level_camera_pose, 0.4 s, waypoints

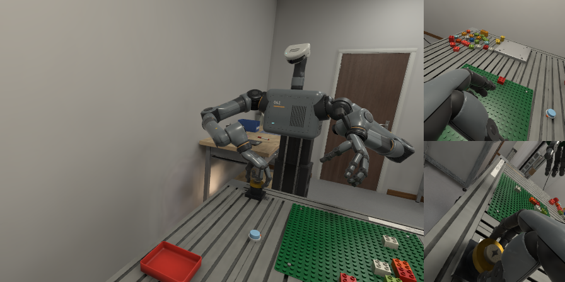R 207 362 859, 1 100 0, 83 -1 -56, 52, tips 17 12 124, 27 81 125, 6 79 124, -13 40 66. L 415 224 686, -68 73 -6, -22 -13 97, 96, tips 17 13 122, 29 -106 123, 6 -107 125, -18 -107 121. Base. Camera 426, 1 23 97, 100 -6 0
R552590465501600500583499444052t500500500i500500500m500500500r500500500 L604556421432573494478487597096t500500500i500500500m500500500r500500500 B500500500

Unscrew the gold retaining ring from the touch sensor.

R552590465502600500586498449033t503540489i498480496m500482495r500500495 L604556422
